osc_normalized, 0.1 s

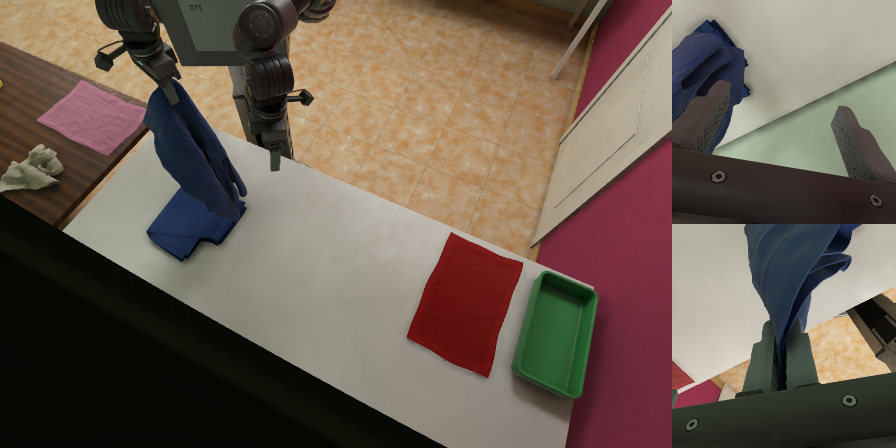R 502 -56 643, 0 0 -100, -71 -71 0, 6. L 607 170 574, 5 -14 -99, 96 28 1, 83. Base. Camera 1158 307 1272, -45 2 -89, 2 100 1

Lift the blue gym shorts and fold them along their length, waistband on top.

[-0.006, 0.002, 0.000, -0.001, 0.001, 0.105, 0.91, 0.005, 0.001, 0.002, -0.013, 0.016, -0.024, -0.56, 0.000, 0.000, 0.000]
